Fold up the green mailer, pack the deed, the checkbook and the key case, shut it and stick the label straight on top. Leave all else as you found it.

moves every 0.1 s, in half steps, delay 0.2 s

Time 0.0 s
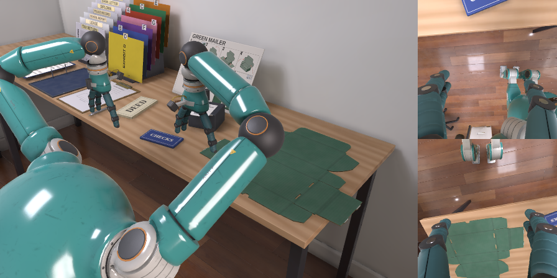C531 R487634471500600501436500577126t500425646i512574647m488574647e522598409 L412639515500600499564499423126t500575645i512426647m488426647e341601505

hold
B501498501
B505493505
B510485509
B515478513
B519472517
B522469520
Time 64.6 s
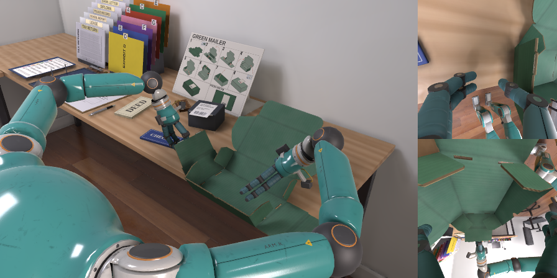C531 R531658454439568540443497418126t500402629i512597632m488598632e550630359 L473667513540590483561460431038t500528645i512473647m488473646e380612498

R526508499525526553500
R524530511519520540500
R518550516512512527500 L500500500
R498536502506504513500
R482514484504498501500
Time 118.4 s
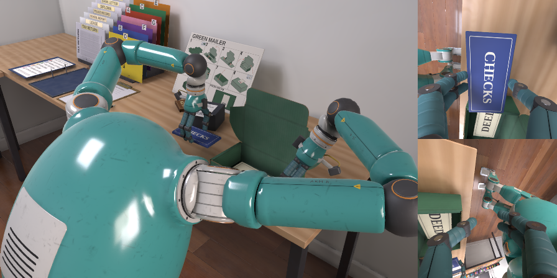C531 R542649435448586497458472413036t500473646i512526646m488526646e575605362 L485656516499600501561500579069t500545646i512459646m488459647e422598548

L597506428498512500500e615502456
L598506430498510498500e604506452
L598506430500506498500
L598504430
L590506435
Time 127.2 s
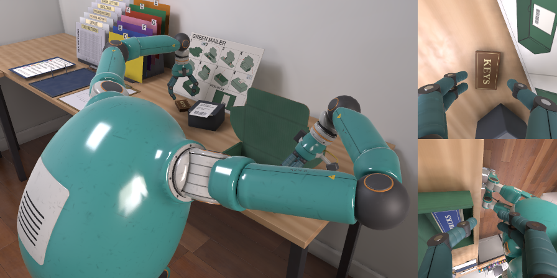C531 R544649442448586505446472420036t500473646i512526646m488526646e566605366 L468671625500600500596500529070t500544646i512457647m488457647e412607576

L500534500
L500516500e502500502
Le502494502
hold
hold
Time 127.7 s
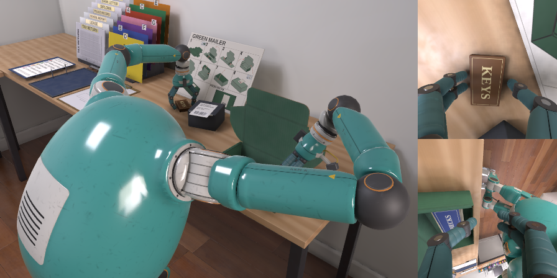C531 R544649442448586505446472420036t500473646i512526646m488526646e566605366 L468681625500600500596500529070t500544646i512457647m488457646e413612576

Lt500496500i500504500m500504500
Lt500488500i500512500m500512500
hold
Lt500488500i500512500m500512500
Lt500499500i500501500m500501500
Lt500494498i500504499m500503499
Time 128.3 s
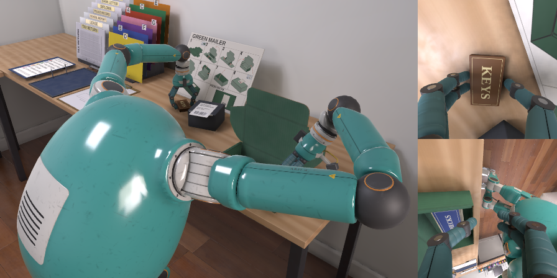C531 R544649442448586505447472420036t500473646i512526646m488526646e566605366 L468681626500600500596499529055t500537646i512465647m488464646e413611576

Lt500487497i500508499m500508499
Lt500483496i500511498m500511498
Li500512498
Lt500483496i500514498m500514498
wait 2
L500454500
L500404498
L493378491
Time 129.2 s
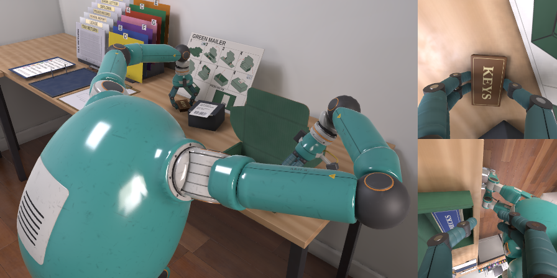C531 R544649442448586505446472420036t500473646i512526646m488526646e566605366 L468681625500600500596500529050t500534645i512467646m488467646e413611576

L485392476
L484432444500498500500
L494472412500494500500
L523494398498486500500
L551500398498480500500
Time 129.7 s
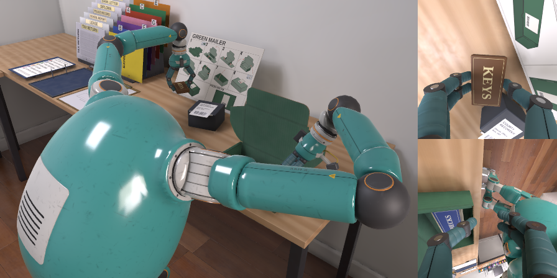C531 R544649443448586505446472420036t500473646i512526646m488526646e566605366 L466657619501600501596499530050t500534645i512467647m488467646e406602574

L567502400500476500500
L569500400500474500500e533496506
L567500400498474498500e541496507
L567500400498476498500e549498507
L568500402500476498500e553498507
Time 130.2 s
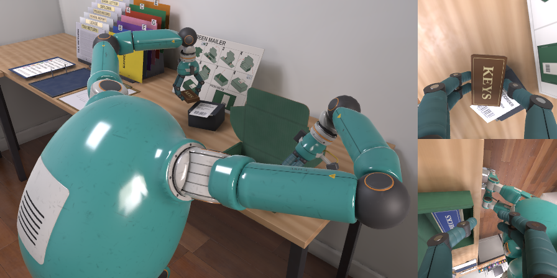C531 R544649443448586505447472420036t500473646i512526646m488526646e566605366 L478656592500600501589500546050t500534645i512467647m488467646e406601573

L562500409500476500500
L538500440498484500500
hold
hold
hold
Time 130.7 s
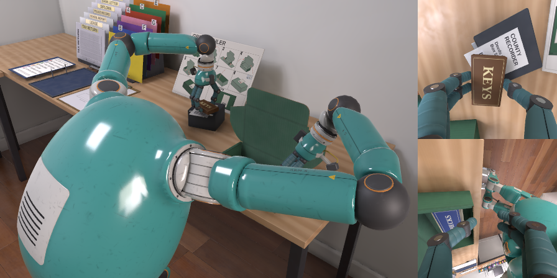C531 R544649442448586505446472420036t500473646i512526646m488526646e566605366 L493656569499600501578500563050t500534645i512467647m488467646e419600575

hold
hold
B498498501
B494493503
L500498498 B489487507
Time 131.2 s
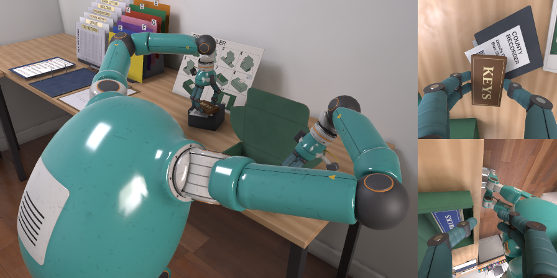C531 R544649442448586505446472420036t500473646i512526646m488526646e566605366 L493656569500600500577500563050t500534645i512467647m488467646e419600575

B483480510
B478474513
B474469514
B472466516
B471465517
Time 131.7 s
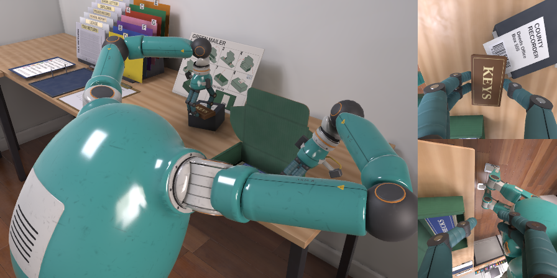C531 R543649433448586503449472418036t500473646i512526646m488526646e567605359 L488656558500600500575500566050t500534645i512467647m488467646e415600564

B471466517
B473468515
B476471514
B480476512
B485483509
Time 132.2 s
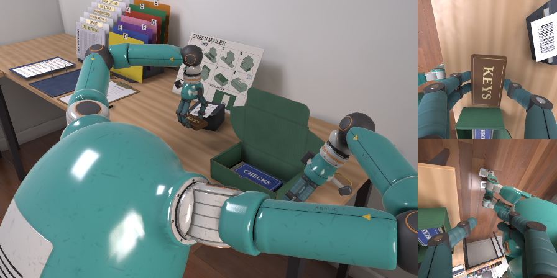C531 R543649416448586500454472416036t500473646i512526646m488526646e572605343 L481656537500600500571500570050t500534645i512467647m488467646e408600538

B491490505
hold
hold
L505502495 B500500500
L527500460
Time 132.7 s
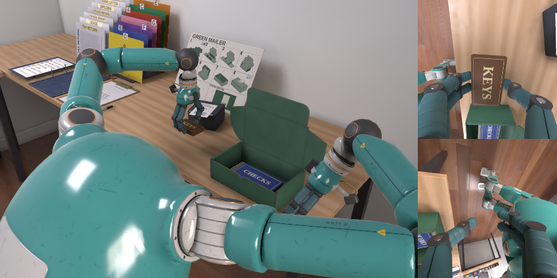C531 R543649409448586499456472414036t500473646i512526646m488526646e574605336 L479656529500600500570500572050t500534645i512467647m488467646e404600526

L552498422
L569500410
L573504413
L580504421e592500496
L589504427500502498500e603496486
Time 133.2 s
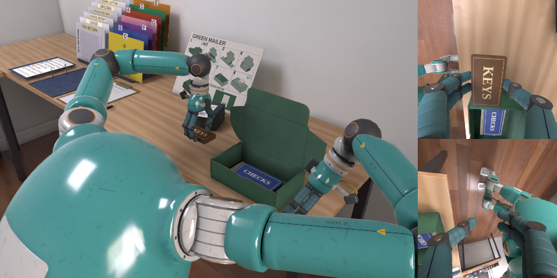C531 R544649409448586499456472415036t500473646i512526646m488526646e574605336 L490657514499600500570500572050t500534645i512467647m488467646e415601528

L594506433
L592506435
L592504435
L592506433
L594506433
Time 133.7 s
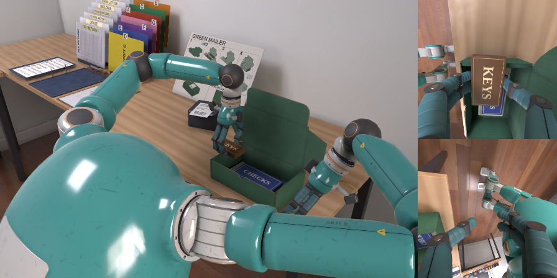C531 R543649410448586499456472415036t500473646i512526646m488526646e574605336 L514658495500600500570500571050t500534645i512467647m488467646e442601523

L585504440
L553502463
hold
L500500500
hold
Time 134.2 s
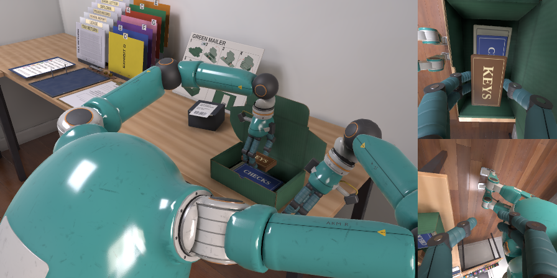C531 R544649409448586499456472414036t500473646i512526646m488526646e574605336 L533659481499600500570501571050t500534645i512467647m488467646e465603511

hold
hold
Re499492496 L501524504
L501550508500498500500
L503562510
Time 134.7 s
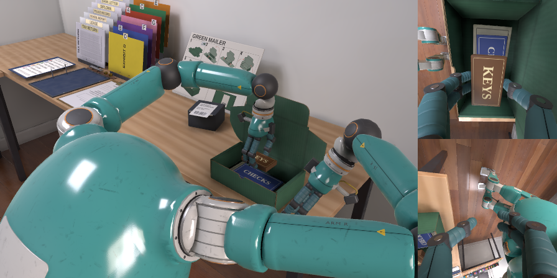C531 R543649409448586499456472414036t500473646i512526646m488526646e574605336 L533659481500600500570500571050t500534645i512467647m488467646e465603511

L503562510500496500500
L503546506
L498534502
L498516500
hold
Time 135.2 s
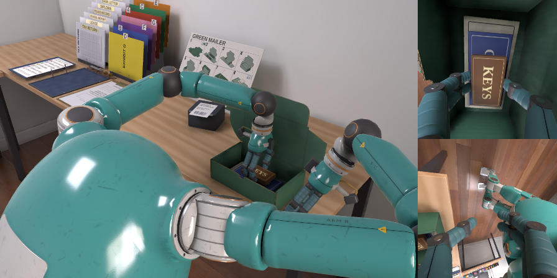C531 R543649410448586499456472415036t500473646i512526646m488526646e574605336 L534674483500600500569500573050t500534645i512467647m488467646e466610512

hold
R521480536513506508500 L500504500t500492499i500507499m500507499
R542460571526514517500 L500494500t500499500i500500501m500500501
R552450586531516522500 L500452500t500501500i500498500m500498500
R552450586531516522500 L498404502t500502500i500497500m500497500
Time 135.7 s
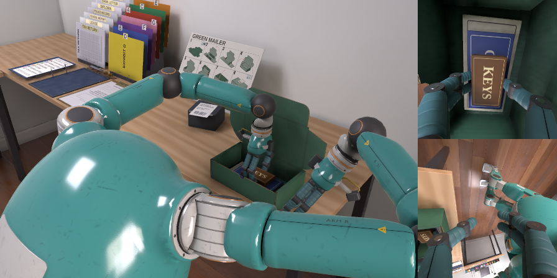C531 R546646414445583506455476414036t500473646i512526646m488526646e575605336 L534675483500600500569500573050t500534645i512467647m488467646e465611512

R550452586533518520500 L484382514496500497500t500503499i500497499m500497499
R548454584533518520500 L464390529491498491500t500508500i500493500m500493500
R548454584531516520500e514520541 L442410546488496487500
R548452586531516520500 L425426560486496484500i500495500e388476551
R548454586533518520500 L418436565486496484500e377484547
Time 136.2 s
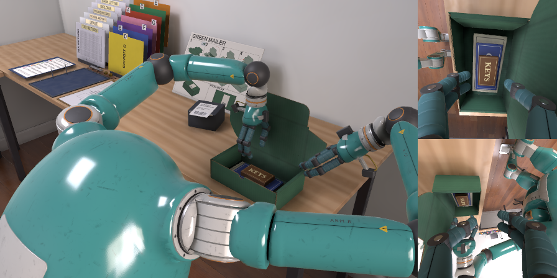C531 R560633438433565537445491417036t500473646i512526646m488526646e578611345 L529650487505600496568500573063t500540645i512461647m488461647e459601515

R548454586533518520500 L416436568484496484500e376484535
R550456586531516520500 L418440567484496484500e380492524
R545458581529516520500 L425440575484496484500
R527474551520512511500 L459452588486496484500
R511492519 L498468603484496484500
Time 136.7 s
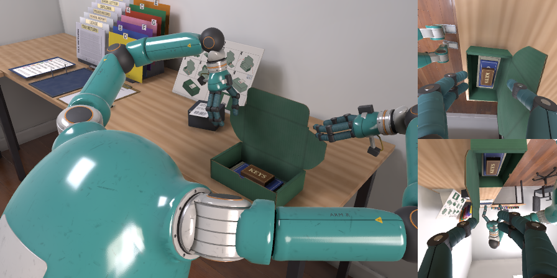C531 R573619462431537562434503425036t500473646i512526646m488526646e581618360 L507633505521596483565499576069t500543645i512457647m488458647e427596526

L531482609484498484500
L546494603486496484500
L535500562
L513502522
hold
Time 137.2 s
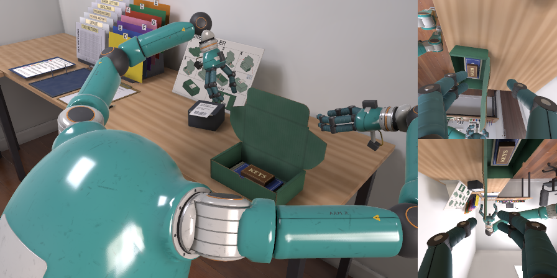C531 R575617466432531567431505428036t500473646i512526646m488526646e581620364 L510626529535589471563501578069t500544645i512457647m488458647e422599527

L500500498500500500500
hold
L502500500
R496502503t500505500i500496500m500496500 Lt500496500i500504500m500504500
R477510521500500502500t500506500i500495500m500495500 Lt500488500i500512500m500512500
